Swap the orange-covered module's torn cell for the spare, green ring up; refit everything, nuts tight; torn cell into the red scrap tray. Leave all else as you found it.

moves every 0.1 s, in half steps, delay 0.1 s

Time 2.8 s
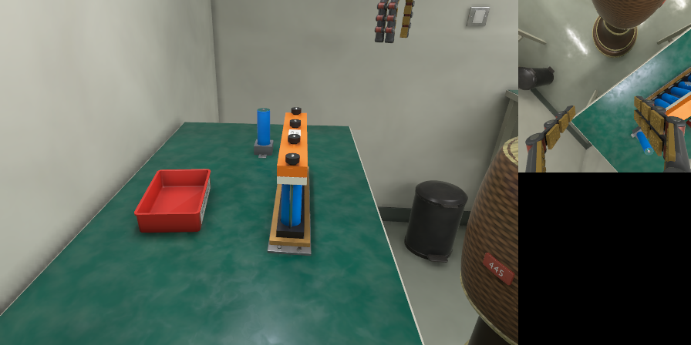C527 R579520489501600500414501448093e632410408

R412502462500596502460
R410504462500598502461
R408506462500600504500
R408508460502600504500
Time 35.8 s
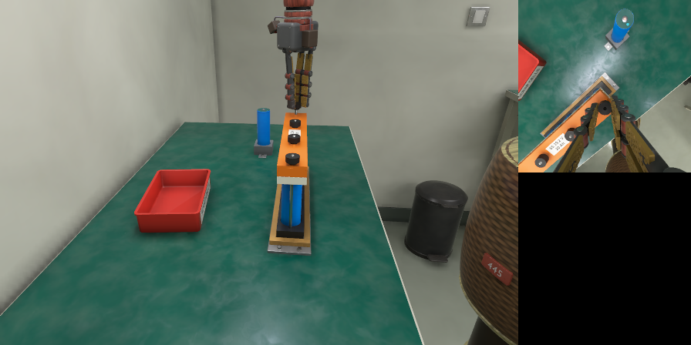C527 R522550470500600500580500559023e596427418

R524466547500574500500
R529484567500592500500
R531504575500600500500
R531526571502602498500
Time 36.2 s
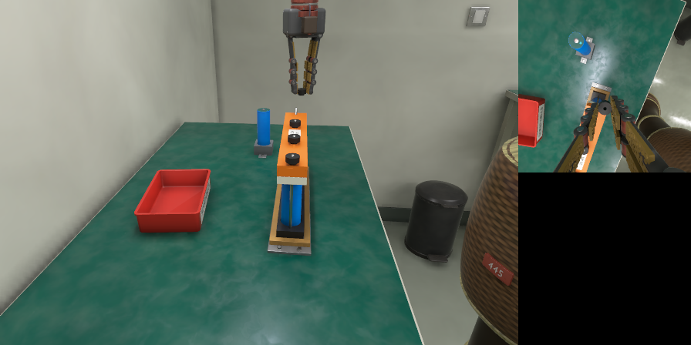C527 R528548483500600499600501503023e598428424

R529542563502604498500
R524556551502604500500
R520566541502604500500
R519572533504604500500
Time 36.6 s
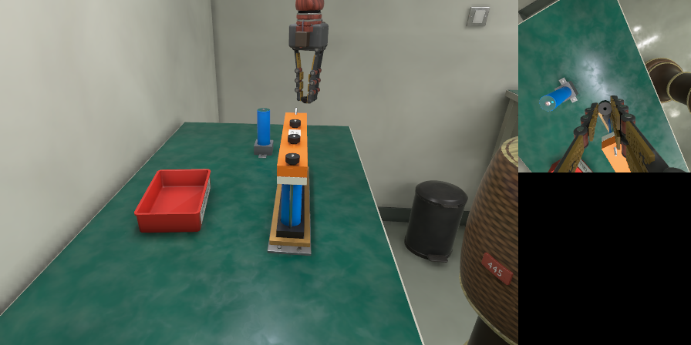C527 R533563496500600499566499425023e596435434

R513578527504604500500
R511582517502604500500
R510582510502602500500
R506580508502602500500
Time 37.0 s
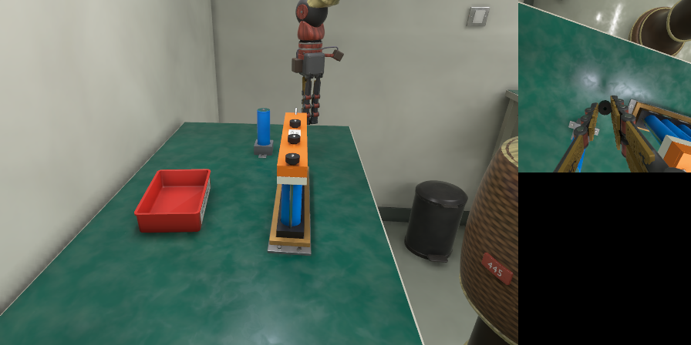C527 R535581500501600499494499400023e592444441

R506580504502600500500
R506572500502590500500
R504558500502574502500
R502542498502544502500
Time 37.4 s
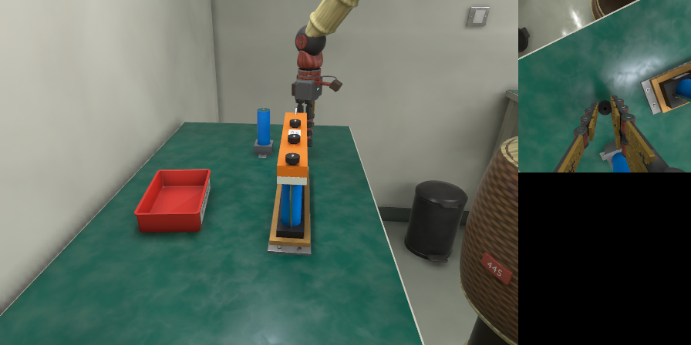C527 R535595501500600500441500419023e588454446

R504530496
R502518498502502500500
R502510498500502500518
hold
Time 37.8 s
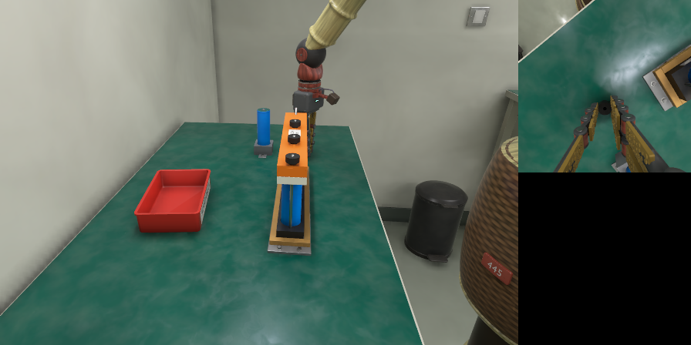C527 R535601501500600500435500424023e586457447

hold
hold
hold
hold
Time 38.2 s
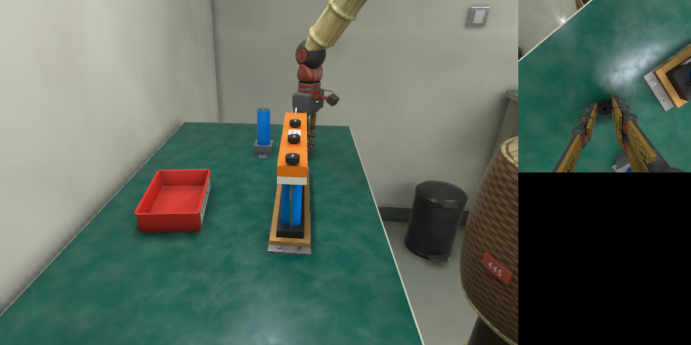C527 R535601501500600500435500424036e586457447

hold
hold
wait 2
R502478498500502500500
R502454498500510500500
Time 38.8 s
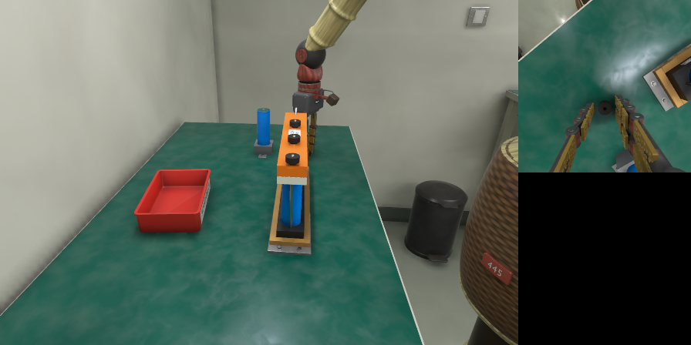C527 R535600501500600500434500424041e586456447

R502430498502532500500
R502416496502556500500
R500402492500572500500
R499394488500580500500
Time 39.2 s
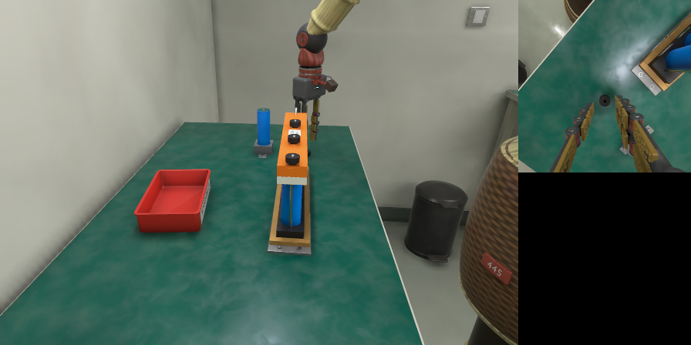C527 R535583500500600501411500453041e591446442

R497390482500584500500
R493388474500586500500
R490394460498586500500
R488400447498586500500
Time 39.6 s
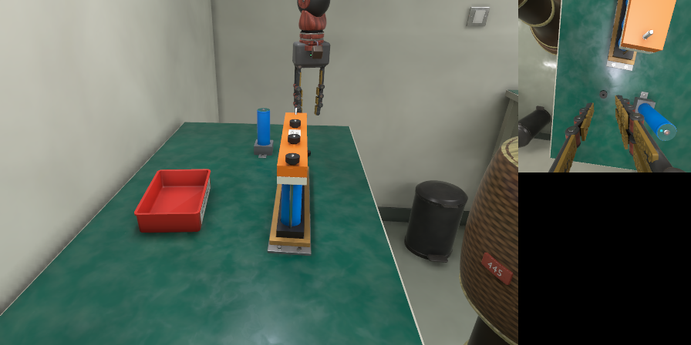C527 R533560494499600501401499516041e597434432

R483414431498586498500
R480432415500586498500
R474456403500586500500
R473476395500586500500
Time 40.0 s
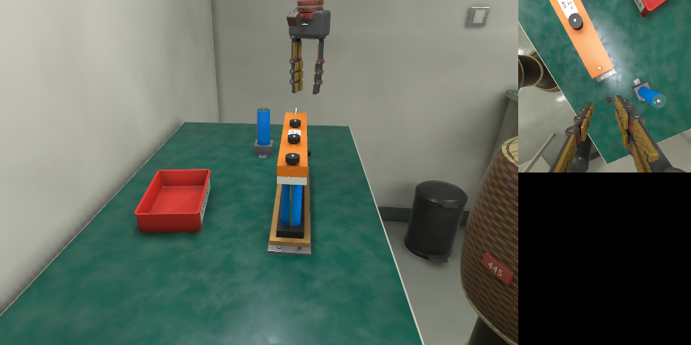C527 R529546480500600501425499566041e601425420

R473494391498586500500
R473502393498586500500
R475512399498582502500
R478520407500576502500
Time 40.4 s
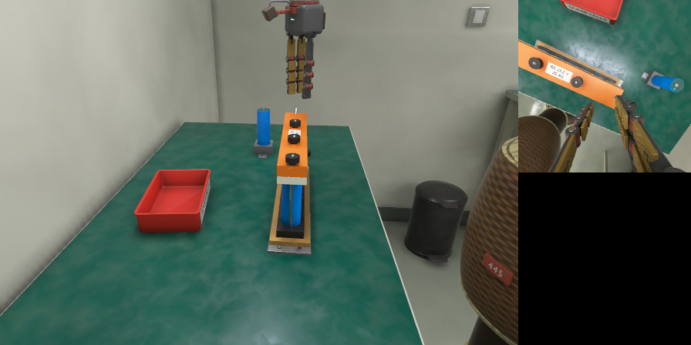C527 R522545457500600501480500598041e600423410

R485534431500562500500
R492542460498544500500
R499542484498524502500
R502530496498508502473
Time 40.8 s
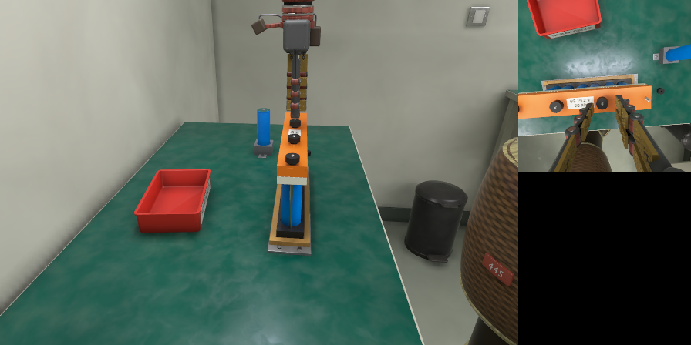C527 R519555444501600500522500598041e596425408

R504514498
R504504496
hold
hold
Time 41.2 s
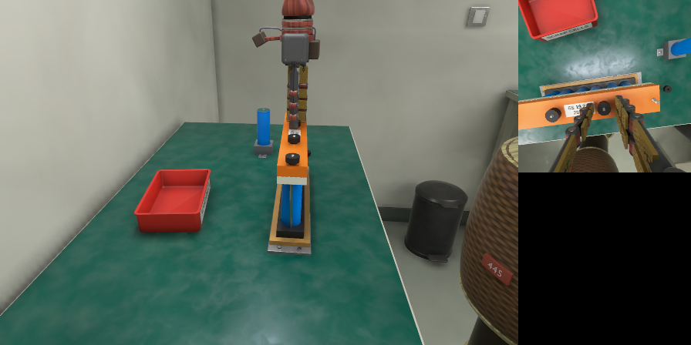C527 R519557444500600499522500597041e595426408

hold
hold
hold
hold
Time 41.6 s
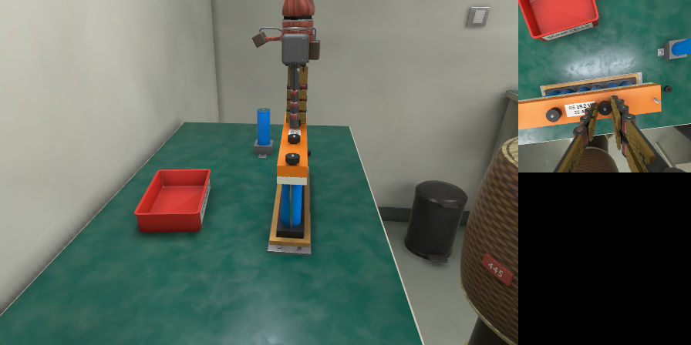C527 R519557444500600499522501598024e595426408

R502496500500454500500
R502496500500408500500
R502496500500390500500
R502496500500388500500
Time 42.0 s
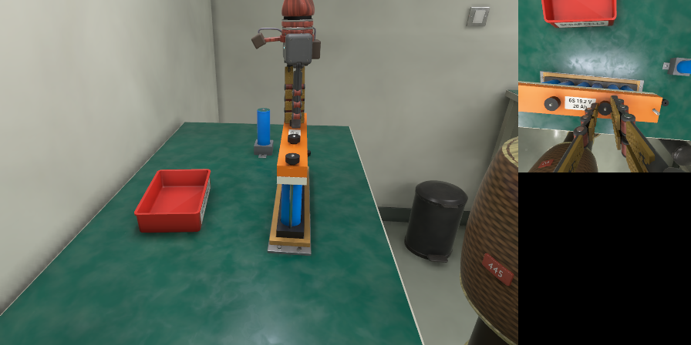C527 R519557444500600500469500595023e595426408

R502496500500388502500
R502496500498388500500
R502496500498388500500
R502496500500388500500
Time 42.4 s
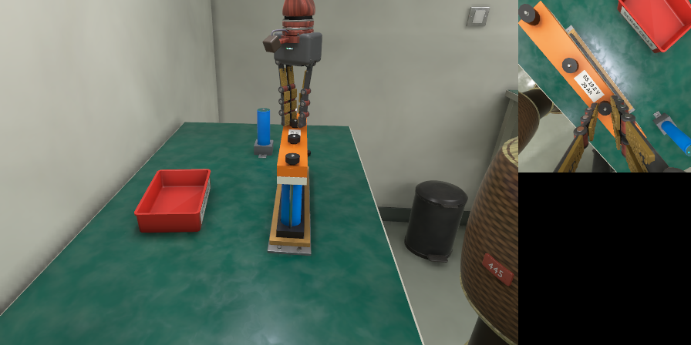C527 R519557444500600500414500550023e595426408

R500496500500388500500
R500496500498388500500
R500496500498386500500
R500496500500386500500
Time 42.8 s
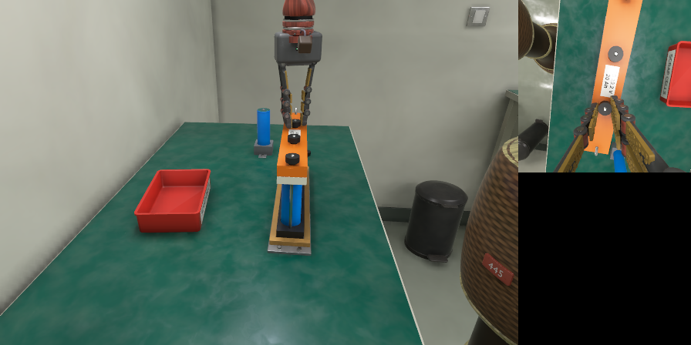C527 R519557444500600500405500470023e595426408

R500496498500388500500
R500496498500388500500
R500496498500388500500
R502496498500388500500
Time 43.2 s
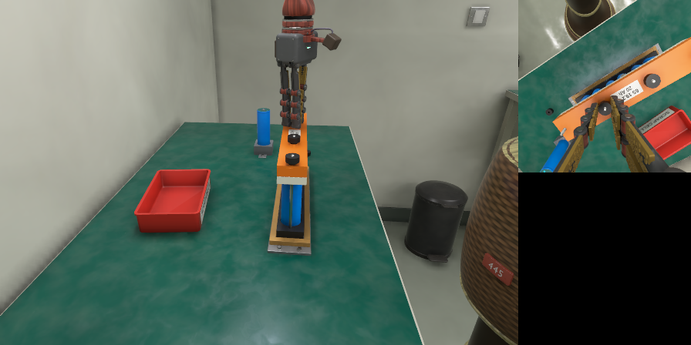C527 R519557444500600500459500409023e595426408

R502496498498388500500
R502496498498388500500
R502496498498390500500
R502496498498390500500
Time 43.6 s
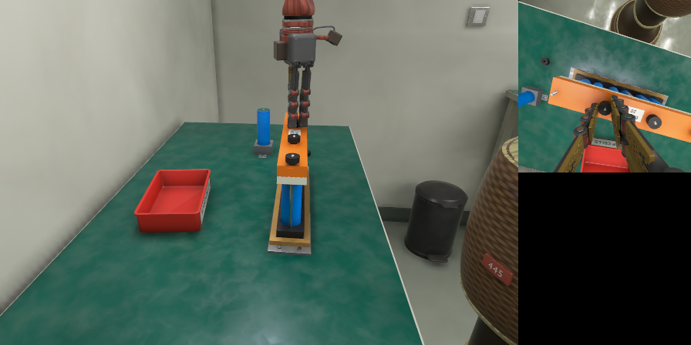C527 R519557444500600500540500408023e595426408

R502496498498388500500
R502496498498388500500
R502496498498390500500
R502496498500390498500
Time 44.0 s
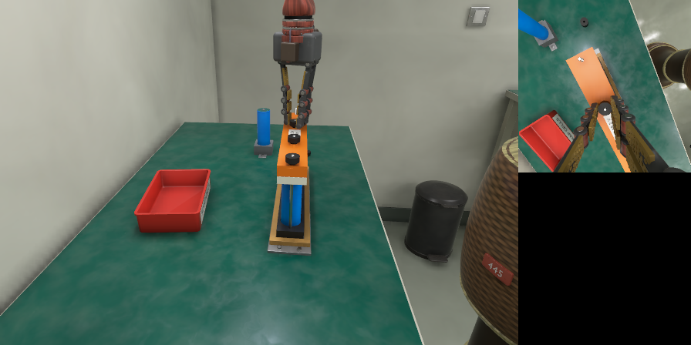C527 R519557444500600500598500478023e596426408

R504496498500390498500
R504496498500388500500
R504496498500388500500
R504496500500396498511
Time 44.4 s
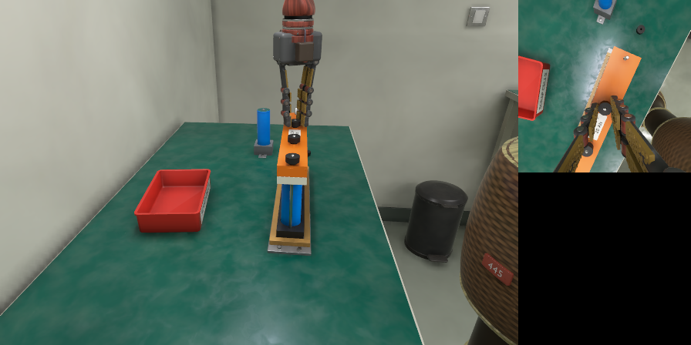C527 R519557444500600500581500558023e596425408

R504496500500436498500
R504496500500478500500
hold
Re484496505
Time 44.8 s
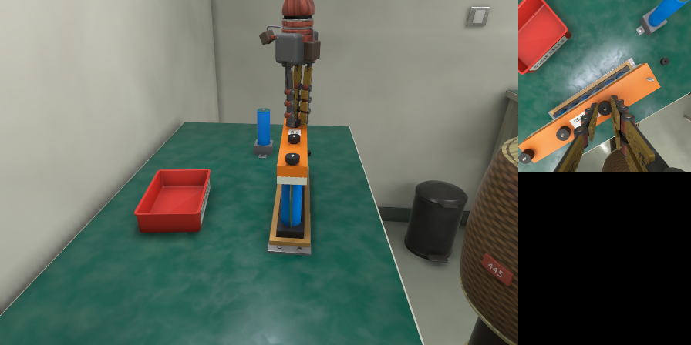C527 R519557444500600500561500579023e596426408

hold
hold
hold
hold
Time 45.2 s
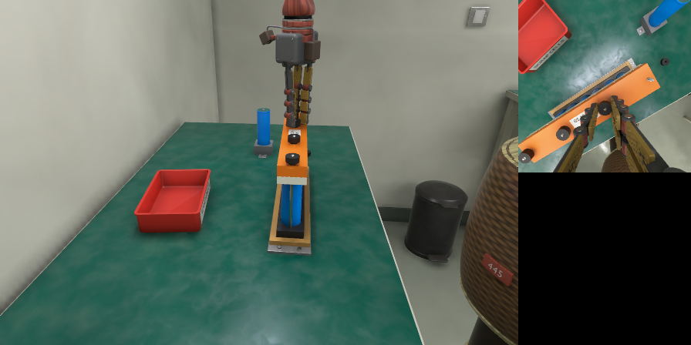C527 R519557444500600500562500579028e595425408

R502498496500500500500
hold
hold
hold
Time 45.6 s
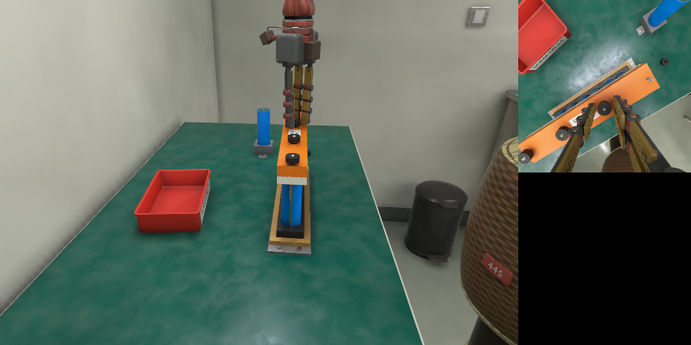C527 R519557444500600500562500579034e595425408

hold
R502496500500546500500
R502496500500594500500
R502496498502610500500
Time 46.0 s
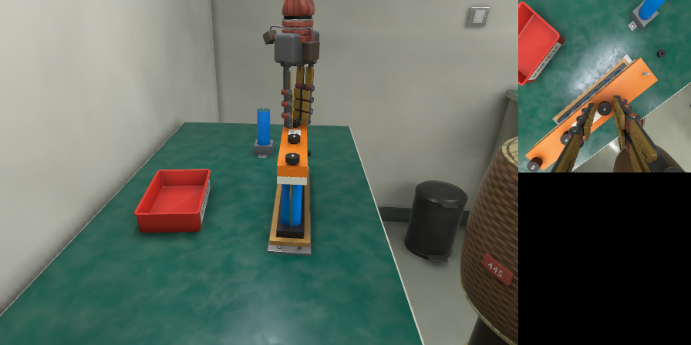C527 R519557444500600500584500554034e595425408

R504496498502610500500
R502496498502612500500
R502496498500612500500
R502498498500610500500
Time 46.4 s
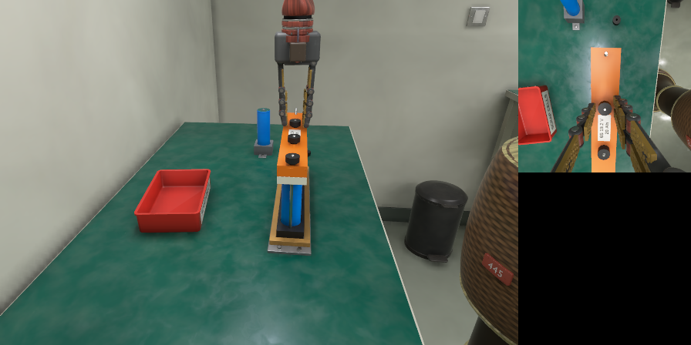C527 R519557444500600500593500463034e595425408

R504498498502610500500
R504496498502612500500
R502496498502612500500
R502496498502610500500
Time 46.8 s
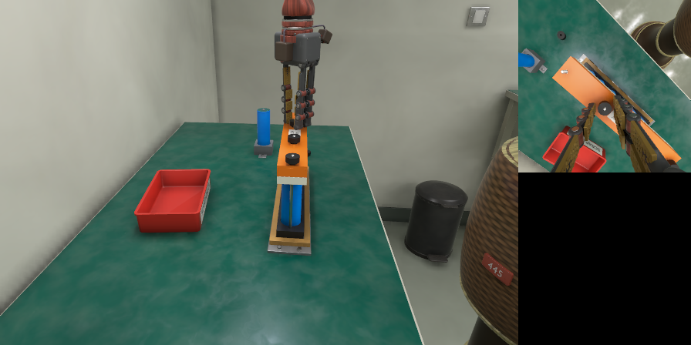C527 R519557444500600500535500406034e595425408

R502496498500610502500
R502496500500610502500
R504496500500612500500
R504496498502612500500
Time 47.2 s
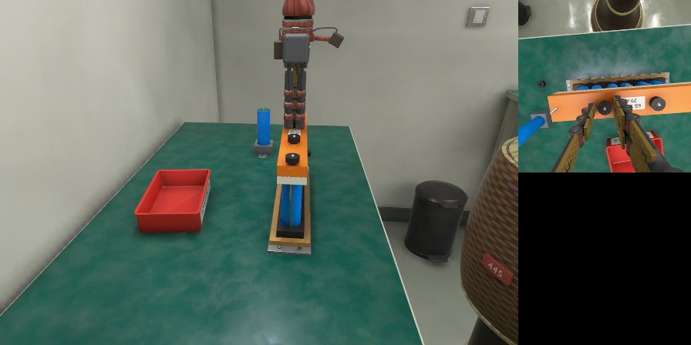C527 R519557444500600500463500407034e595425408

R502496498502610500500
R502496498500610500500
R502496498500612500500
R502496498502612500500
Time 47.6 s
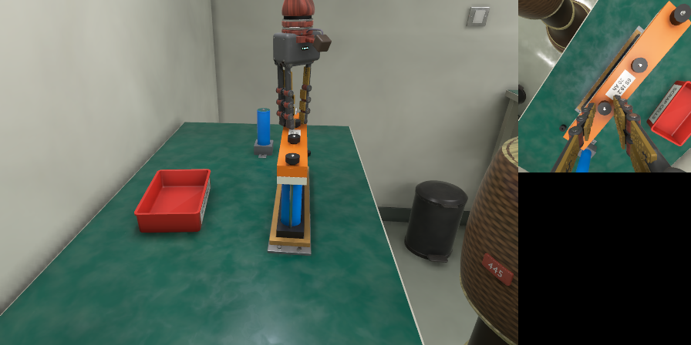C527 R519557444500600500403500475034e595425408

R502496498502610500500
R502496498500610502500
R504496498500610502500
R504496498502610500500
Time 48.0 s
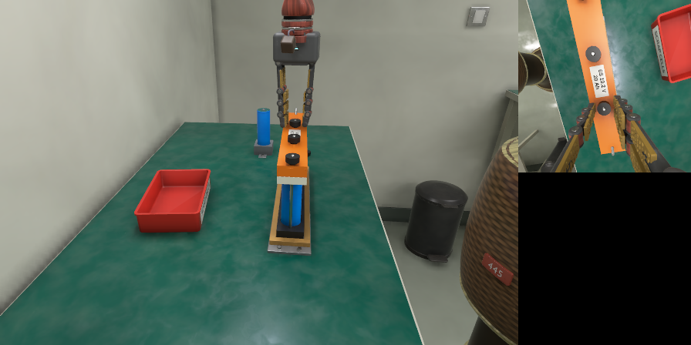C527 R519557444500600500416500555034e595425408

R502496498502612500500
R502496498502612500500
R502496498500610500480
R502496498500610502500
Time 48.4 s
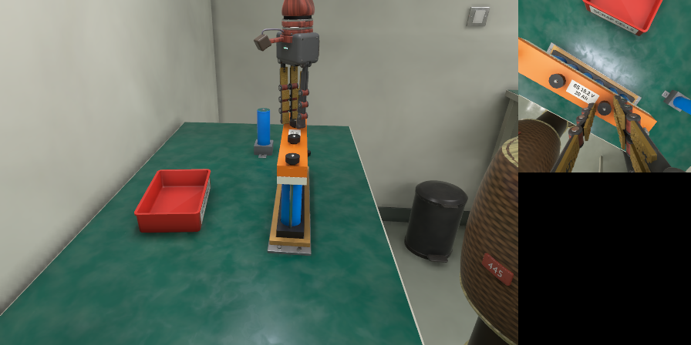C527 R519557444501600500474500597034e595425408

R502496500502604502500
R504496498502564500500
R504496498500522500500
R502498498500504500500
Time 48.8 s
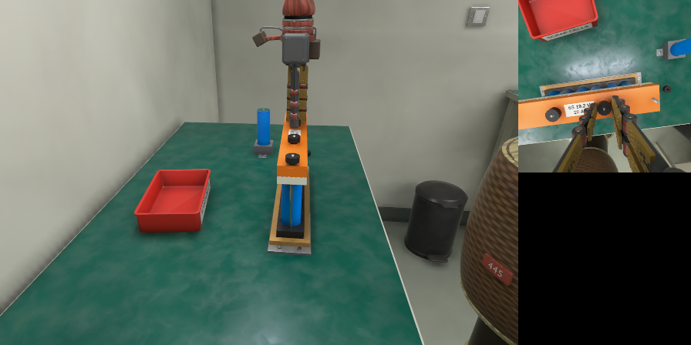C527 R519557444500600500524500597024e595425408

hold
hold
hold
R502496500500452500500
